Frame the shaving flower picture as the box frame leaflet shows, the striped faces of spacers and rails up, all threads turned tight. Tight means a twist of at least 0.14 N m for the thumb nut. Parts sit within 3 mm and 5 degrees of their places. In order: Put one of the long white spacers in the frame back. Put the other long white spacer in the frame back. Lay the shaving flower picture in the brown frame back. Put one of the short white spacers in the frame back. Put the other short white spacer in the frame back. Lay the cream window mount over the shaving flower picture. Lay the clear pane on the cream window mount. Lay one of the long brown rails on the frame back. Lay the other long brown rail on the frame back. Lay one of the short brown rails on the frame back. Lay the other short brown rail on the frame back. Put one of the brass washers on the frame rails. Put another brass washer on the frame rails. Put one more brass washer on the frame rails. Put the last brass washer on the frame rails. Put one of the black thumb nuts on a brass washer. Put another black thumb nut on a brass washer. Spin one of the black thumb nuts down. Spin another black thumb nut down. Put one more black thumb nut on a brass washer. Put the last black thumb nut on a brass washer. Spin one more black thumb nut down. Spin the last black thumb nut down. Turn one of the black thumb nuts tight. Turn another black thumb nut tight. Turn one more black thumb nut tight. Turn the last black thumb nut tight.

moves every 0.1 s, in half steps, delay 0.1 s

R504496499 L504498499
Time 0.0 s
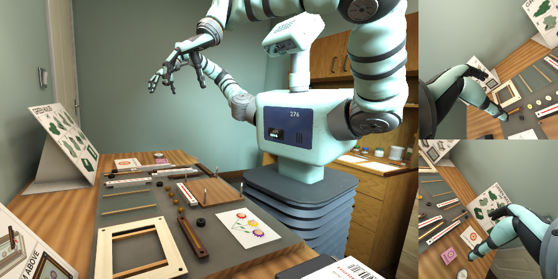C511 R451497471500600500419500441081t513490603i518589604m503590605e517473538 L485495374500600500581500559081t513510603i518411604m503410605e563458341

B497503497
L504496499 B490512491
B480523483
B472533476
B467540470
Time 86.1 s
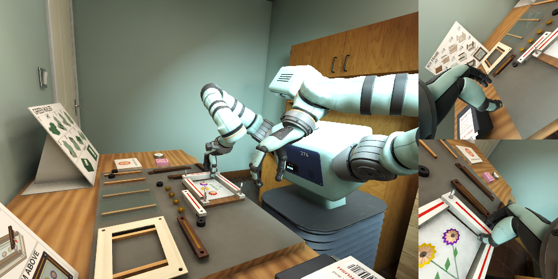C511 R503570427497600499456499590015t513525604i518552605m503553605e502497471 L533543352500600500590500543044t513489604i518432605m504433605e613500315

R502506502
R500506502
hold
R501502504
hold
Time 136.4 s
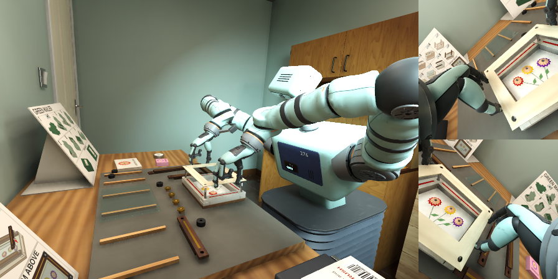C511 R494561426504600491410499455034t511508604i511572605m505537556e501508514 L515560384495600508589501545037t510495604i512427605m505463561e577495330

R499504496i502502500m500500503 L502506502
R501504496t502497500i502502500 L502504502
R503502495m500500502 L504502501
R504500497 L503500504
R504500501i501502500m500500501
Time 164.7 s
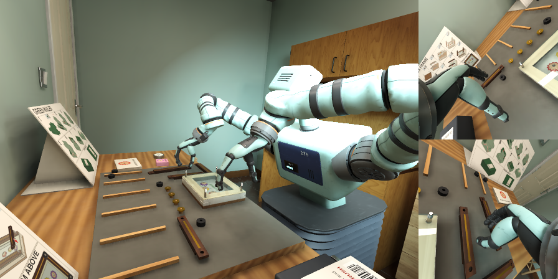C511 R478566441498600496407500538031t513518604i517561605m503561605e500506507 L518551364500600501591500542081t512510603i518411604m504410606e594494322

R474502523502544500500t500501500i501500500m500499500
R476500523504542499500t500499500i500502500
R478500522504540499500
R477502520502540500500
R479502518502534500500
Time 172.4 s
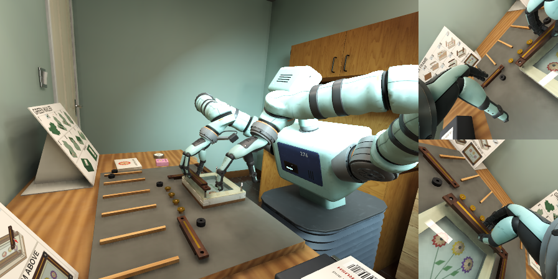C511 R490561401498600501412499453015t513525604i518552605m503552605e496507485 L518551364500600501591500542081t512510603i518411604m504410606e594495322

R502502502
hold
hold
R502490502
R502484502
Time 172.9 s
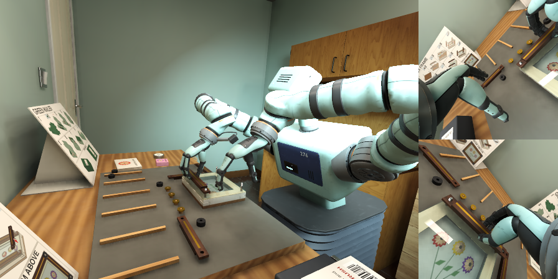C511 R490562401498600501412499453015t513525604i518552605m503552605e496507485 L518551364500600501591500542081t512510603i518411604m504410606e594495322

R502480502
R500480502
R501486504
hold
hold
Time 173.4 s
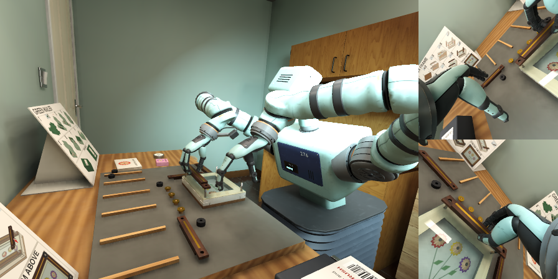C511 R490558401498600500412499453015t513524604i518552605m503552605e496505485 L519551364500600501591500542081t512510603i518411604m504410606e594495322

hold
R502500500496500499500
R500500500493500495500
R500500502493500495500
R500500502495500495500
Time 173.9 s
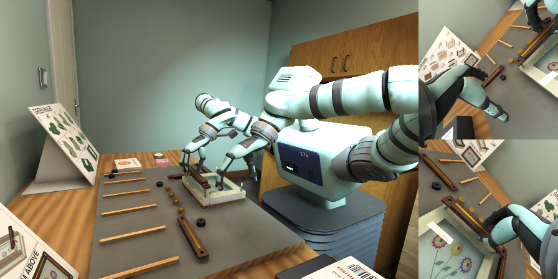C511 R490559401501600497412499453015t513524604i518552605m503552605e496507487 L518551364500600501591500542081t512510603i518411604m504410606e594495322

R500502502497500496500
R500502500
hold
R503498504
R505498503
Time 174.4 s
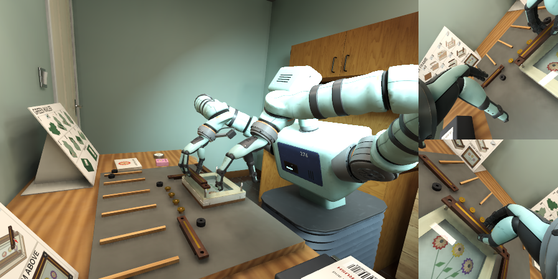C511 R489560401502600496412500453015t513524604i518552605m503552605e495508488 L518551364500600501591500542081t512510603i518411604m504410606e594495322

R504500501
R504500499
R502500498
R500498500
R498500502
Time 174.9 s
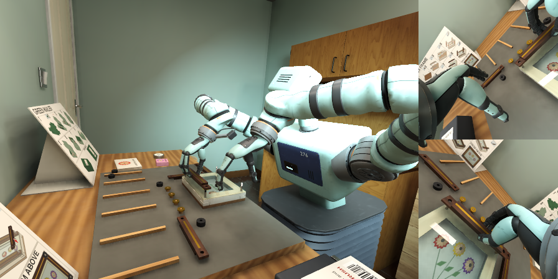C511 R490560401502600496412500453015t512524604i518552605m503552605e495508487 L518551364500600501591500542081t512510603i518411604m504410606e594495322

hold
R503498504m500494498
R505498503
R504500501
R504500499
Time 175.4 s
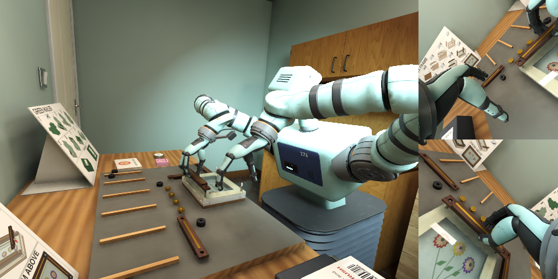C511 R490561401502600496412500453015t513525604i518552605m503552605e495509488 L518551364500600501591500542081t512510603i518411604m504410606e594495322

R502500498
hold
R500498502
R500500502
R502502502
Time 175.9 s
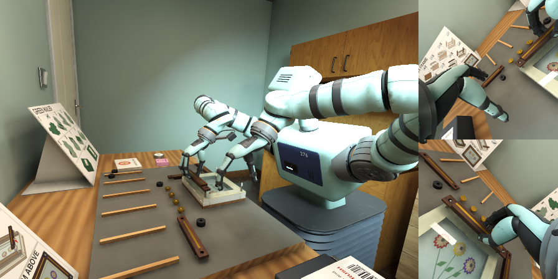C511 R490562401502600496412500453015t513525604i518552605m503552605e495509487 L518551364500600501591500542081t512510603i518411604m504410606e594495322

R502502502
hold
hold
R502496502
R502498502
R502506502500500502500
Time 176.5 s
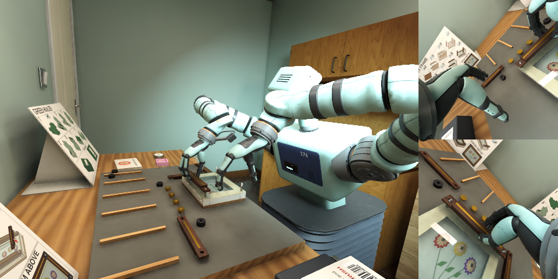C511 R490562401502600496412500453015t513525604i518552605m503552605e495509487 L518551364500600501591500542081t512510603i518411604m504410606e594495322

R502512502502500502500
R500512502
R500508502
hold
R502498502
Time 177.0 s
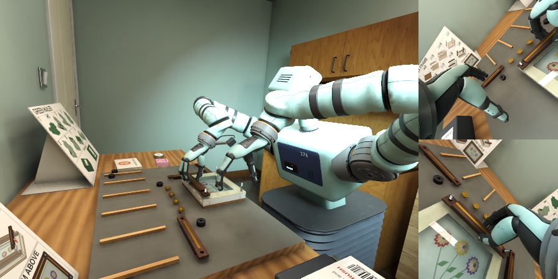C511 R490566401502600497412500453015t513525604i518552605m503552605e494510487 L518551364500600501591500542081t512510603i518411604m504410606e594495322

hold
hold
Rt500508499i500495499m500497499
Rt499500500i500499500m500499500
Rt500499500i500501500m500501500
Rt500499500i500502500m500502500
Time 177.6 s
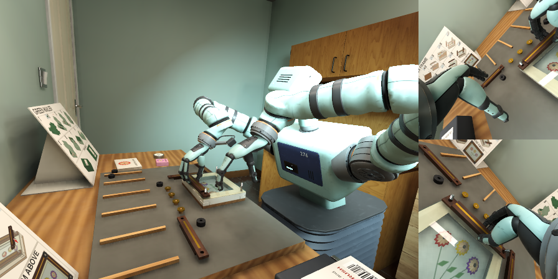C511 R490566401502600497412500453017t512523605i518553605m503552605e494510487 L518551364500600501591500542081t512510603i518411604m504410606e594495322

Rt500499500i500502500m500503500
R502494502500502500500t500498500i500503500m500503500
R503482504500506500500t500497500i500503500m500503500
R503472508500510500500t500499500
R503472520502528502500t500497500i500504500m500505500
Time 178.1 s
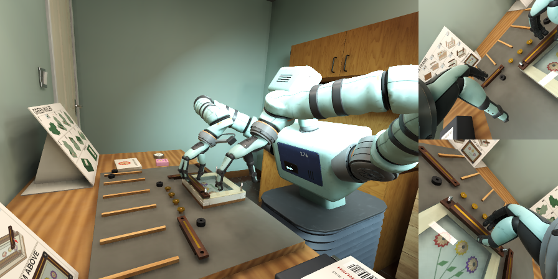C511 R490563402502600497410500457024t512520604i518557605m503557605e495508487 L518551364500600501591500542081t512510603i518411604m504410606e594495322

R505478530502548502500
R506484535500560500500i500503500
R507486539500566500500
R508488543502568500500
R508492543502568500500
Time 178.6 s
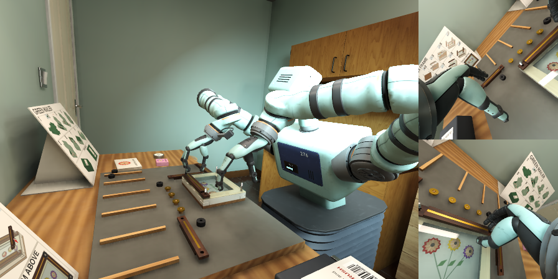C511 R491559411500600497401500511030t512518604i518561605m503561605e499501482 L518551364500600501591500542081t512510603i518411604m504410606e594495322

R507496541502568500500
R507502541502568500500
R507506541502568500500
R507506541502568500500
R508508543502566500500
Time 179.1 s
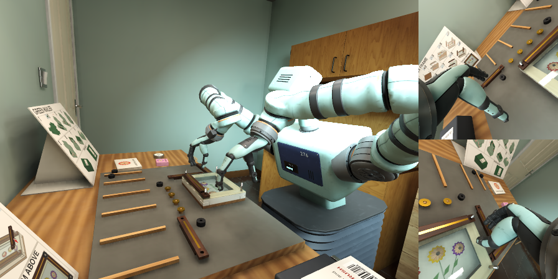C511 R493560423498600498428500569030t512518604i518561605m503561605e501498478 L518551364500600501591500542081t512510603i518411604m504410606e594495322

R506508544502566500500e488520500
R505508542502566498500e489518504
R507508541502566498500e493512505
R507508541500568500500e491516516
R505508542500568500500e490516524
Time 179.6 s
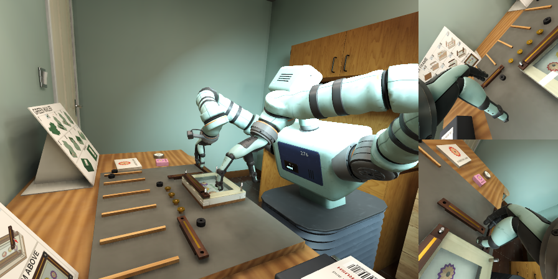C511 R494563433499600500478500597030t512518604i518561605m503561605e499501480 L519551364500600501591500542081t512510603i518411604m504410606e594494322

R505508542500566498500e489520528
R508506543500566498500e490520534
R508508543500566498500e489526543
R507508541500566500500e486538549
R505508542502566500500
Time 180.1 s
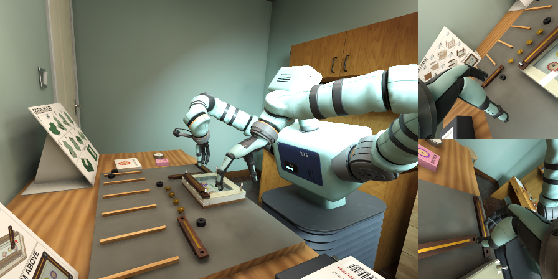C511 R496566445499600500547501588030t512518604i518561605m503561605e495509494 L518551364500600501591500542081t512510603i518411604m504410606e594494322

R505508542500566498500
R507508539500564498500
R507506537500558500500
R505504530500546500500
R505502519500532500500
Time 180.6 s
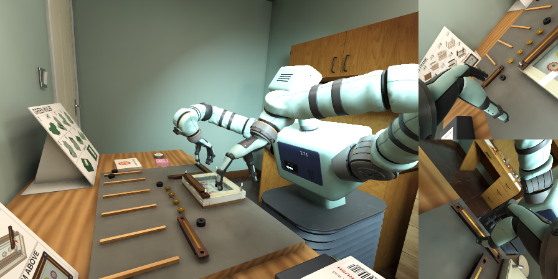C511 R497568456500600500587500549030t512518604i518561605m503561605e496519511 L518551364500600501591500542081t512510603i518411604m504410606e594494322

R504500510500516500500
hold
hold
R504496499502500500500
hold
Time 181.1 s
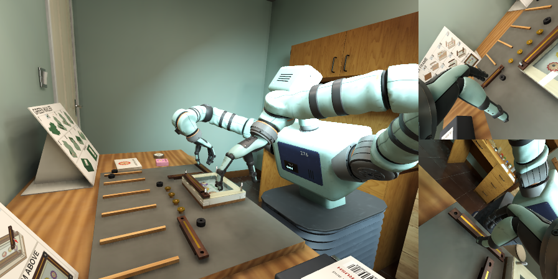C511 R497568457500600500590500543030t512518604i518561605m503561605e497520513 L518551364500600501591500542081t512510603i518411604m504410606e594494322

R502504500500500500500 L500498498t500495501i500509501m500506499
R502514500 L495502495t500489501i500514501m500511499
R502520502 L493506493t500488501i500514501m500511500
R502522502 L491504494t500487500i500512500m500513500
R502516500t501506500i500495500m501495500 L488504492t500488500i500512500m500513500
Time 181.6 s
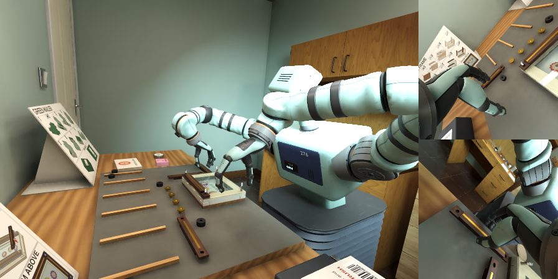C511 R497573457500600500590500543030t512518604i518561605m503561605e496522513 L516552363500600501591500542061t513498605i518427606m504423605e593495322

L486508488t500488500i500511500m500512500
Ri500494500m500495500 L481512487t500488500i500505500m500512500
Rt500505500i500494500m500495500 L479514485t500494500i500505500m500505500
R502498502i500494500m500495500 L479516483m500505500
Rt500499500i500499500m500495500 L476516482t500497500i500503500
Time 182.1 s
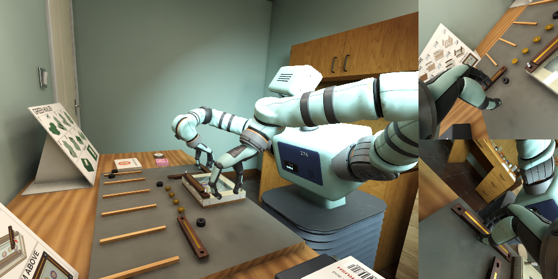C511 R497574457500600500590500543018t513524605i518554606m503555606e496522513 L511556359500600501591499542035t513485605i518437606m504437605e590497322

Rt500504499i500497499m500499499 L474516480i500503500m500502500
Rt501511497i500494498m500498499 L472518479t500499500i500501500
Rt502518495i499490497m500497498 L472518481t500497500i500502500m500501500
Rt502518494i499490496m500495498 L475516482t500499500i500499500
Ri499488496m500494498 L475516482
